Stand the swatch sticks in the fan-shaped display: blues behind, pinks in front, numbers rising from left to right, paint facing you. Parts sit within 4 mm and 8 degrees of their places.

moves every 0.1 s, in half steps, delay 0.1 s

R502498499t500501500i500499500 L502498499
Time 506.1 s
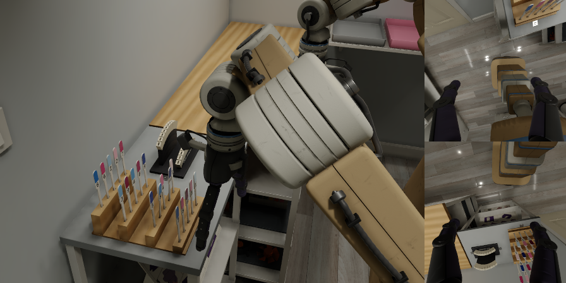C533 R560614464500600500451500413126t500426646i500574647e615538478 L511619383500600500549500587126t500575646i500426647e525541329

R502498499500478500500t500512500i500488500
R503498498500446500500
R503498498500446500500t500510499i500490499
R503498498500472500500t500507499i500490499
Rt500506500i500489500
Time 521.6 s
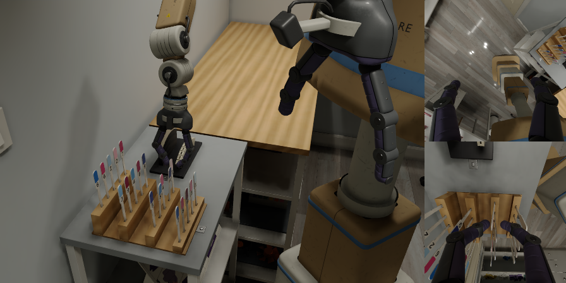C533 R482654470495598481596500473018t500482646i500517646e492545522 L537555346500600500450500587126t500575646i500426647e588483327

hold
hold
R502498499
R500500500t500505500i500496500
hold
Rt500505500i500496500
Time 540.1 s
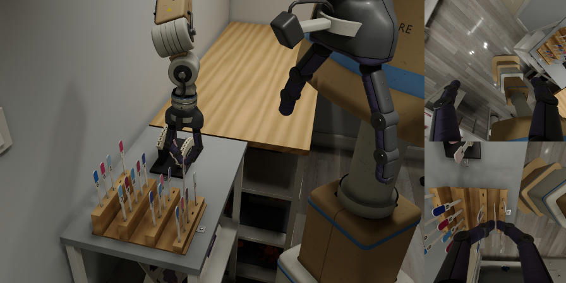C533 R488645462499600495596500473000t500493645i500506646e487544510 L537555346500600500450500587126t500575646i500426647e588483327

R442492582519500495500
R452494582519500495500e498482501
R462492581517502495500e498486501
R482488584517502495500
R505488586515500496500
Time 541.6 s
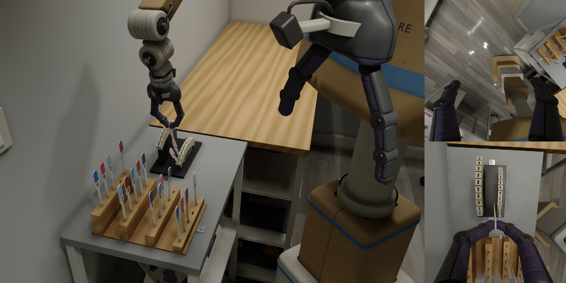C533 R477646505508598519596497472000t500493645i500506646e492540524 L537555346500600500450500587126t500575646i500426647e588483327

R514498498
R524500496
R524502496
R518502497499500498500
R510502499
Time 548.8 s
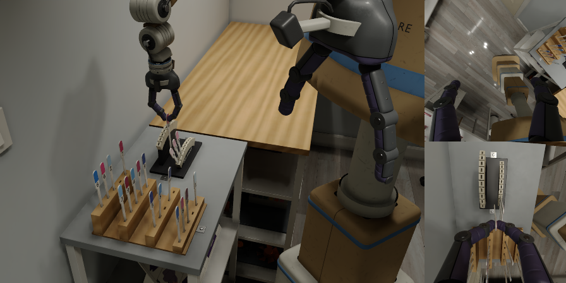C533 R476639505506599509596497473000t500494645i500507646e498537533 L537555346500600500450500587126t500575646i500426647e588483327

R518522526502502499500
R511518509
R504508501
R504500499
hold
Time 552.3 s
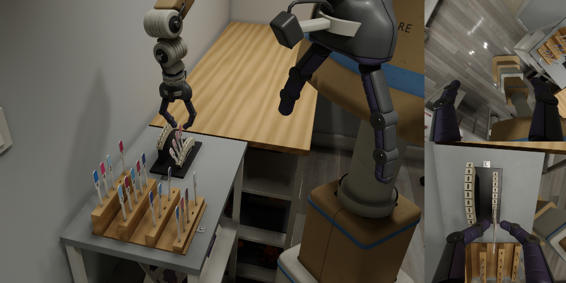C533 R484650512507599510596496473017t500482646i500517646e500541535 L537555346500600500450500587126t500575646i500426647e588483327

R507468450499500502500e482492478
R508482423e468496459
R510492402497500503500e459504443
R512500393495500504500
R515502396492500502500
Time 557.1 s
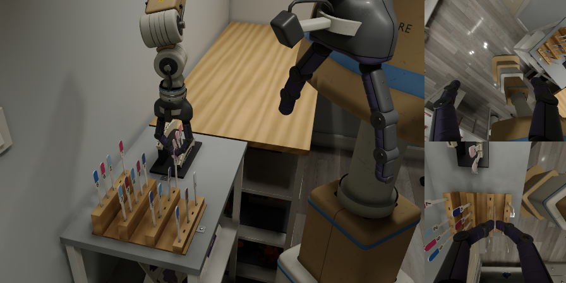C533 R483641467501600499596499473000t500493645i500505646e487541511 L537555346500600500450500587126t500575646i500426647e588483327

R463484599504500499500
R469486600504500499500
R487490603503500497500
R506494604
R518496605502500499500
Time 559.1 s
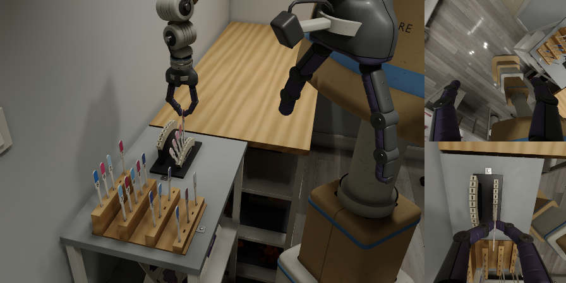C533 R486645519501600504596500473000t500493645i500505646e511537546 L537555346500600500450500587126t500575646i500426647e588483327

R502504499
R502506499
R504508501
R504508501
hold
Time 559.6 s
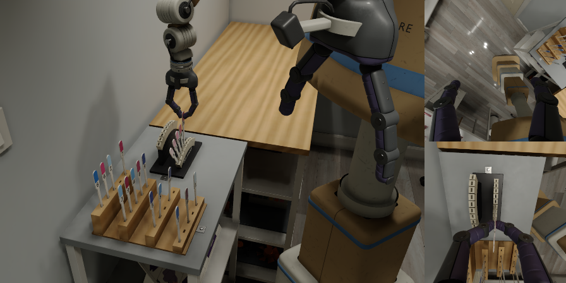C533 R486646519501600504596500473000t500493645i500505646e510537546 L537555346500600500450500587126t500575646i500426647e588483327

hold
R502498501
R501488502
R494480502
R488476503
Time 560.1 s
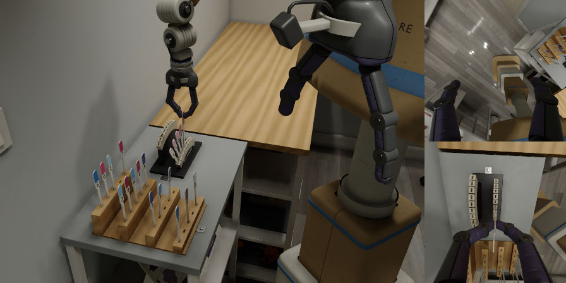C533 R485645519501600504596500473000t500493645i500506646e511537546 L537555346500600500450500587126t500575646i500426647e588483327

R484478502
R480484503
R482492503
R486496504
hold
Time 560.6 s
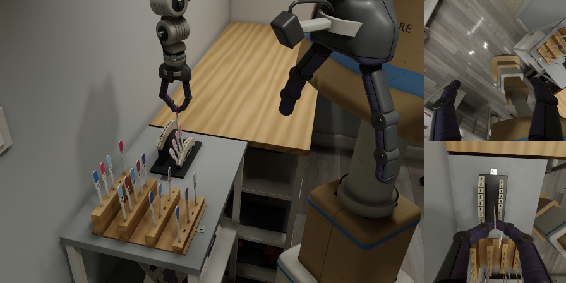C533 R481642520501600504596500473000t500493645i500506646e510536546 L537555346500600500450500587126t500575646i500426647e588483327

hold
hold
R506494498502500499500
R510492497
R510494497501500498500
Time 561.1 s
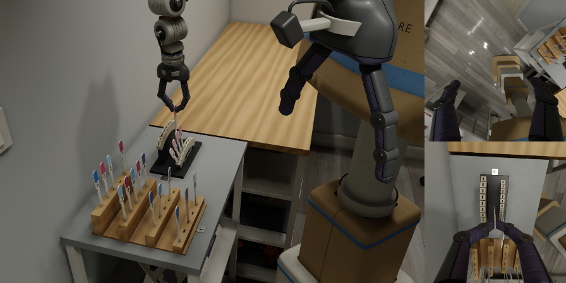C533 R480642520502600504596499473000t500493645i500506646e510536545 L537555346500600500450500587126t500575646i500426647e588483327

R510496497
R508500498
R506504498
hold
hold
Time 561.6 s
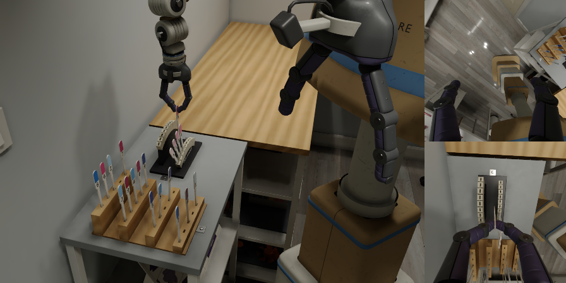C533 R482642520503600505596499473000t500493645i500506646e510537545 L537555346500600500450500587126t500575646i500426647e588483327

hold
R515500496499500498500
R525502493t500515492i500479489
R523502494502500499500
R517502495
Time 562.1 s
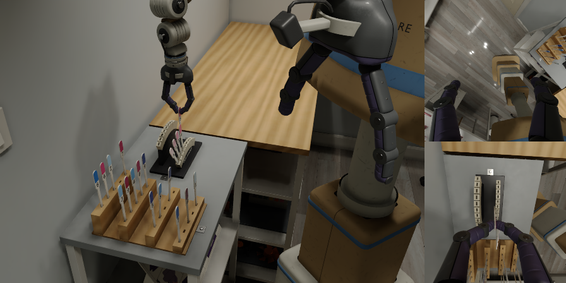C533 R484643519504600504596498473000t500493645i500506646e510537545 L537555346500600500450500587126t500575646i500426647e588483327

R512504497
R506506498
R502506499
R502504499
R504506499e490498492
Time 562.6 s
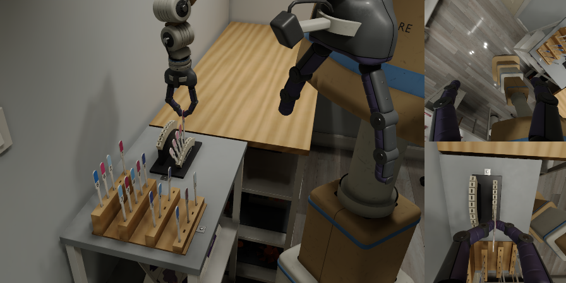C533 R486645519504600505596498473000t500493645i500506646e509537545 L537555346500600500450500587126t500575646i500426647e588483327

R504506499
R502502501
hold
hold
hold
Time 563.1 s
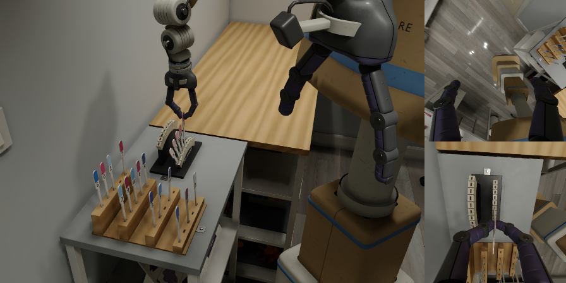C533 R486647519504600505596498473000t500493645i500506646e508537544 L537555346500600500451500587126t500575646i500426647e588483327

R502508499
R504518499
R504518499
R502514501t500511495i500484492
Rt500504499i500494498
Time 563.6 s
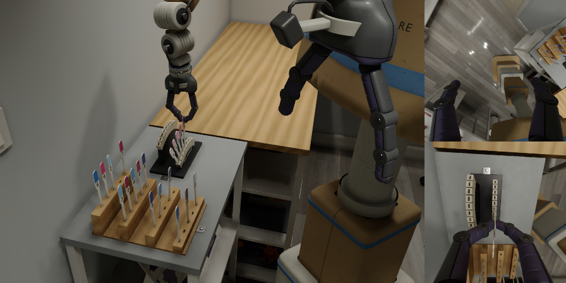C533 R486650519504600505596498473000t500493645i500506646e506539542 L537555346500600500450500587126t500575646i500426647e588483327

Rt500499500i500501500
Rt500497500i500503500
Rt500495499i500505499
Rt500494500i500507500
Rt500497500
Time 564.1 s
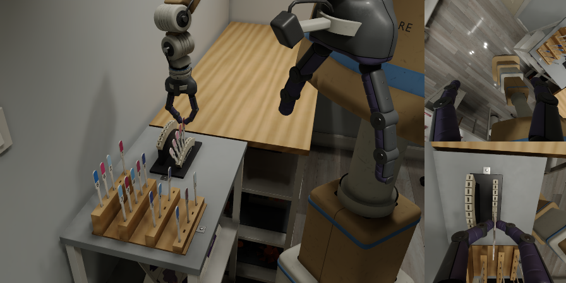C533 R486651519504600505596498473003t500489645i500509646e506539542 L537555346500600500450500587126t500575646i500426647e588483327

Rt500499501i500503501
R504494499t500496500i500504500
R503476497t500496500
R500456492t500497500i500503500
R487452477
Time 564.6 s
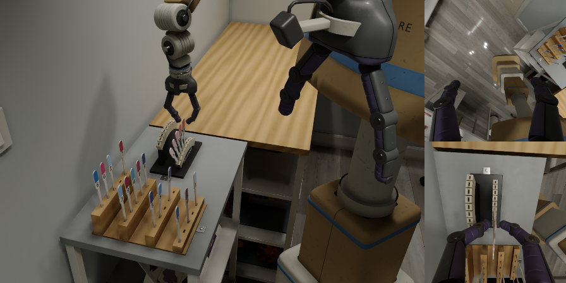C533 R486650519504600505596498473016t500483646i500516646e507538543 L537555346500600500450500587126t500575646i500426647e588483327

R474458457498500501500
R457468433496500501500
R447478419494500502500
R440486411492500502500
R443490412493500504500
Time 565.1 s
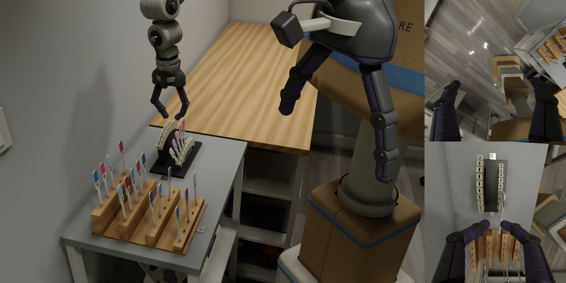C533 R477640506503600502596498473019t500482646i500517647e501537537 L537555346500600500450500587126t500575646i500426647e588483327

R443490414491500505500
R443490412491500505500
R443490412491500505500
R442490410491500505500
R443492412493500504500
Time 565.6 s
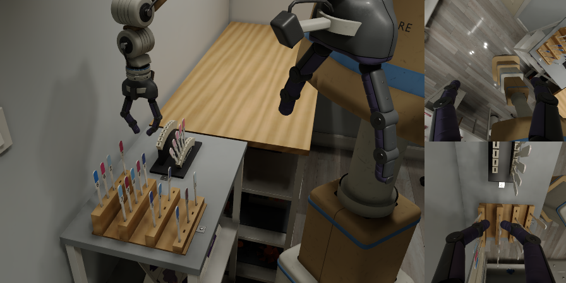C533 R460639482500600494596498473019t500482646i500517647e490539520 L537555346500600500450500587126t500575646i500426647e588483327

R441492413493500506500
R444498418493500506500
R453506428
R467518447
R481530470
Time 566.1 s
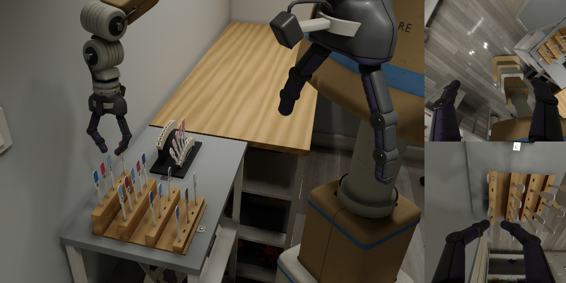C533 R444639459498599489596499473019t500482646i500517647e484542497 L537555346500600500450500587126t500575646i500426647e588483327

R494534487
R501532498
R504516501
R504504501
hold
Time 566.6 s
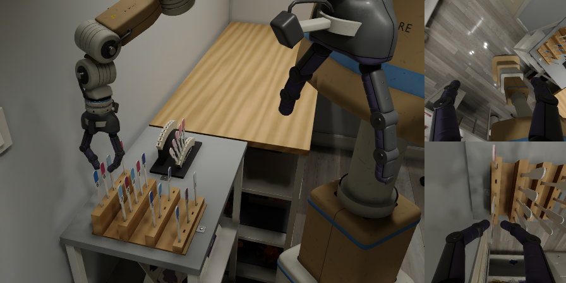C533 R441647455497599489596500473019t500482646i500517647e485549486 L537555346500600500451500587126t500575646i500426647e588483327

hold
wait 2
R507494502
hold
hold
R506496500
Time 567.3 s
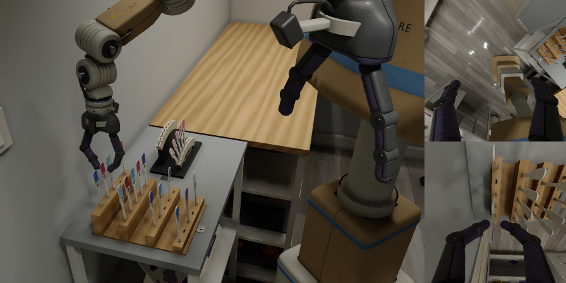C533 R441647455497599489596500473019t500482646i500517647e485549487 L537555346500600500450500587126t500575646i500426647e588483327

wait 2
Rt500504500i500495500
hold
Rt500504500i500495500
Rt500504500i500495500
Rt500504500i500495500
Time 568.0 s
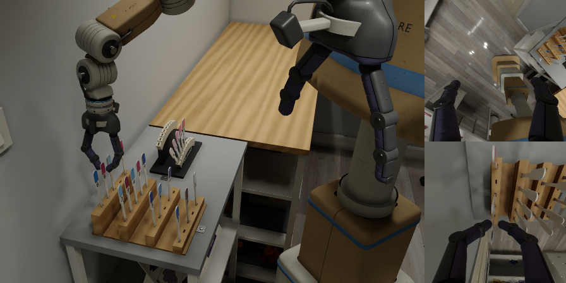C533 R441647455497599489596500473008t500487646i500512647e485549487 L537555346500600500450500587126t500575646i500426647e588483327

Rt500504500i500495500
Rt500504500i500495500
Rt500504500i500495500
R506486500t500501500i500498499
R506468500t500506497i500490495
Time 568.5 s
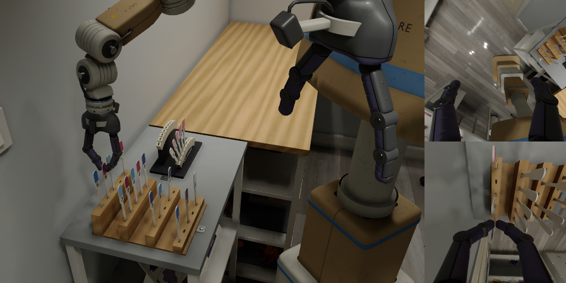C533 R441646455497599489596500473000t500491646i500507647e485548488 L537555346500600500450500587126t500575646i500426647e588483327

R506452500t500512494i500481490
R511446501t500515492i500477487e495462518
R524450512
R545462527t500515492i500477487
R559478548498500499500
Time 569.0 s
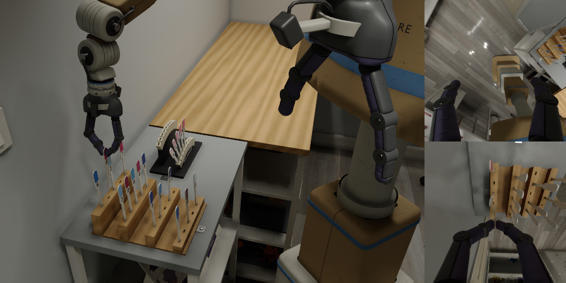C533 R444636457496599489596501473000t500493645i500505646e484541495 L537555346500600500451500587126t500575646i500426647e588483327

R561490572
R560498591498500499500
R557502594496500499500
R555502595
R553500595498500499500
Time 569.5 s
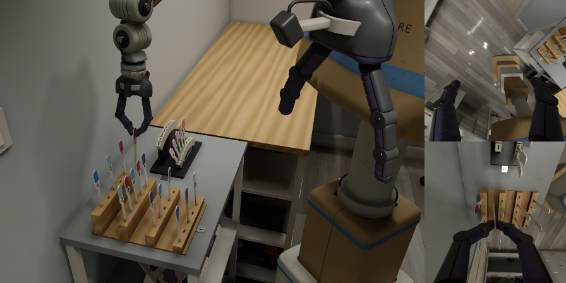C533 R459635478496599486596500473000t500493645i500505646e491538522 L537555346500600500451500587126t500575646i500426647e588483327

R553502595498500499500
R553502593498498499500
R554502597498500499500
R551502596498500499500
R548504599498500499500
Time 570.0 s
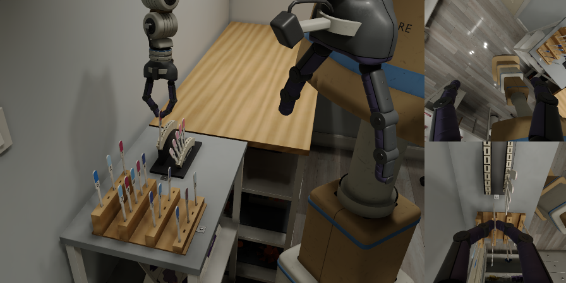C533 R473636504497599484596499473000t500493645i500505646e508536544 L537555346500600500450500587126t500575646i500426647e588483327

R543506598
R538508587498500501500
R534514572
R525520547
R517526522
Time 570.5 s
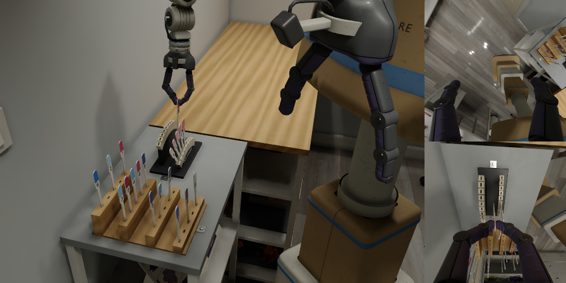C533 R483640528497598482596498473000t500493645i500505646e523533554 L537555346500600500450500587126t500575646i500426647e588483327

R510522506
hold
hold
hold
hold
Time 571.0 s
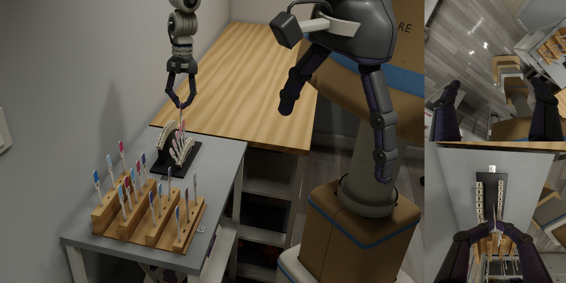C533 R484643529497598482596498473000t500493645i500505646e523533554 L537555346500600500451500587126t500575646i500426647e588483327

hold
R501498498
R501498496
hold
hold
hold
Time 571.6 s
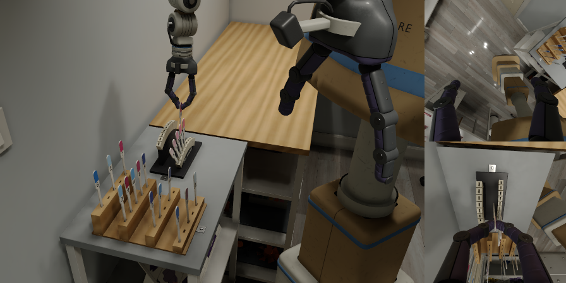C533 R484644529497598482596498473000t500493645i500505646e522534554 L537555346500600500450500587126t500575646i500426647e588483327

R515496496499500498500
R525498493499500496500
R523500494499500496500
R517502495
R511504495
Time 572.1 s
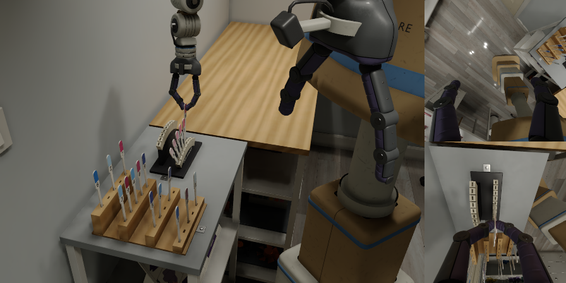C533 R488644527499598481596495473000t500493645i500505646e523533554 L537555346500600500450500587126t500575646i500426647e588483327

R506504498
R502504499
R502504499
R502506499
R504508499
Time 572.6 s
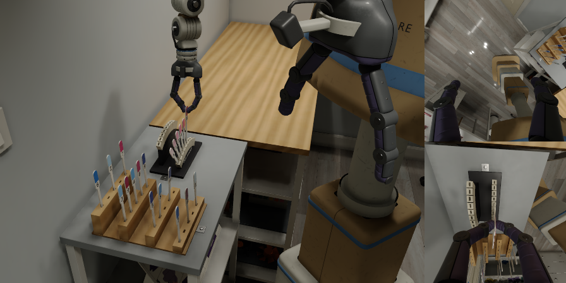C533 R488646527500598481596495473000t500493645i500505646e522534554 L537555346500600500450500587126t500575646i500426647e588483327

hold
hold
hold
R501508498
R501518498
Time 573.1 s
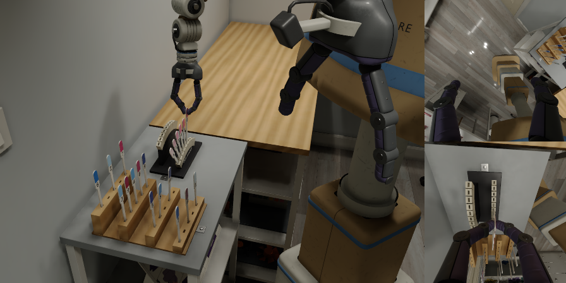C533 R488648527499598481596495473000t500493645i500505646e521535553 L537555346500600500450500587126t500575646i500426647e588483327

R501518498
R503512497t500511495i500483491
R504506499t500504498i500494497
Rt500499500i500501500
Rt500497500i500503500
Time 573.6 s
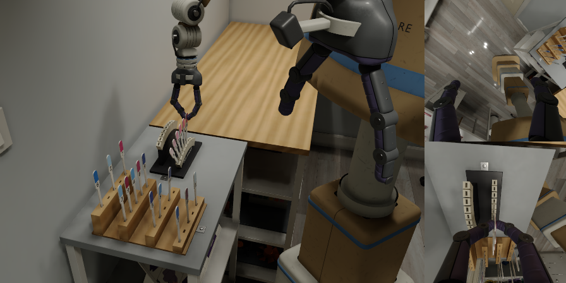C533 R488652527499598481596495473000t500492645i500507646e518536551 L537555346500600500450500587126t500575646i500426647e588483327

Rt500495500i500504500
Rt500493500i500507500
Rt500496500
Ri500504500
R502492499t500497500i500505500
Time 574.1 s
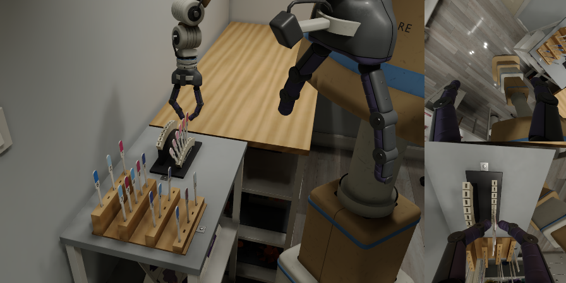C533 R488652527500598481596495473012t500485645i500514646e518536551 L537555346500600500450500587126t500575646i500426647e588483327

R502476499t500497501
R501458498
R490452486502500499500i500501500
R475460470504500499500
R456468444508500498500
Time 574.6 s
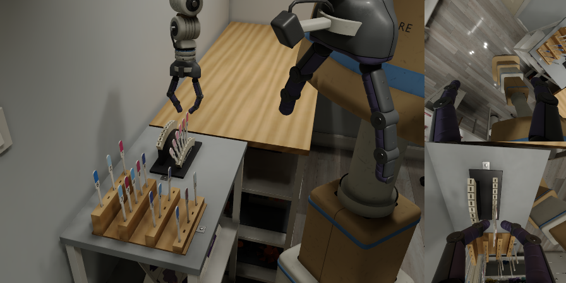C533 R486644525499598482596496473019t500482646i500518646e521534553 L537555346500600500450500587126t500575646i500426647e588483327

R443478427512500499500
R434482417514498498500
R434486417516500498500e415514426
R435488416516500500500e411510408
R436486418516500500500
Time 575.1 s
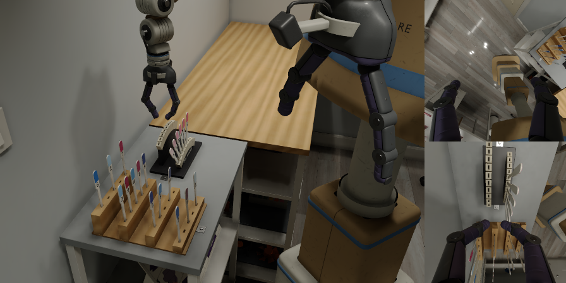C533 R468640503501600495596498473019t500482646i500518646e501538536 L537555346500600500451500587126t500575646i500426647e588483327

R437488416515500500500
R437492416515500500500
R442498425510498499500
R448504433508500500500
R464516454
